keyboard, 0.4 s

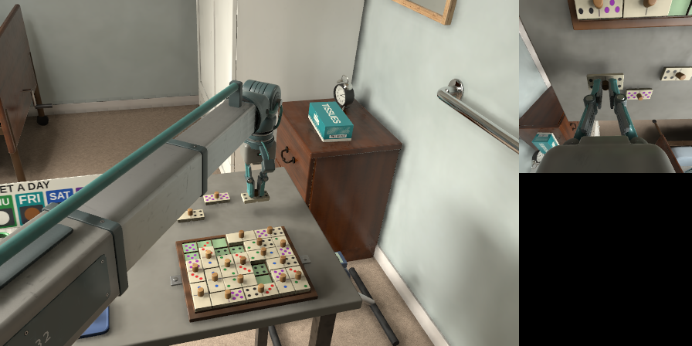R 18 619 893, 0 100 0, -96 0 -27, 11. Base. Camera 1485, 2 54 84, 100 -4 0

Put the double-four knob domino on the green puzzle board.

> a27 r6 s84 x4
